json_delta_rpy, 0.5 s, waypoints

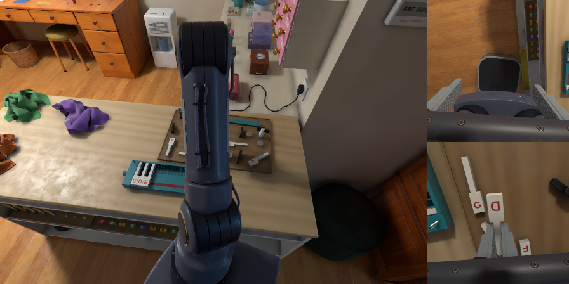R 220 -557 860, 0 -1 -100, 14 -99 1, 9. L 374 44 1175, 0 0 -100, 0 -100 0, 110. Base. Head -68 52. Camera -1 -71 1535, 23 -57 -79, -93 -37 0

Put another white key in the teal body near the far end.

{"right": {"position": {"x": 17.4, "y": 87.2, "z": -1.0}, "rotation": {"roll": 0.6, "pitch": 0.0, "yaw": 54.4}, "grip": 0.00}, "left": {"position": {"x": 0.5, "y": -0.8, "z": -0.1}, "rotation": {"roll": -0.1, "pitch": -0.1, "yaw": 0.0}}}
